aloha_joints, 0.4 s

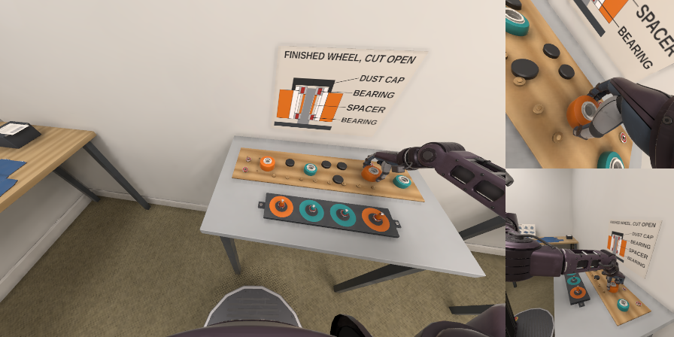R joints 70 75 -81 81 90 -43 -7, 524 -432 894, 0 0 -100, 98 17 0, 52, tips 13 7 105, 20 71 106, 5 71 105, -8 34 53, -17 33 48. Torso joints 642. Base. Camera 129 -3 1360, 66 1 -75, 1 -100 0
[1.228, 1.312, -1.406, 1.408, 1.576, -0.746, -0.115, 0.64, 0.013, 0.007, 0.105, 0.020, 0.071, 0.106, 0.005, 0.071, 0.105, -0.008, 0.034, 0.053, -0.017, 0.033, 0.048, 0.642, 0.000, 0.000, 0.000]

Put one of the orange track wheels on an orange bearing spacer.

[1.275, 1.503, -1.362, 1.723, 1.495, -0.841, 0.061, 0.46, 0.014, 0.025, 0.103, 0.019, 0.062, 0.105, 0.005, 0.061, 0.103, -0.008, 0.034, 0.051, -0.017, 0.033, 0.046, 0.642, 0.000, 0.000, 0.000]
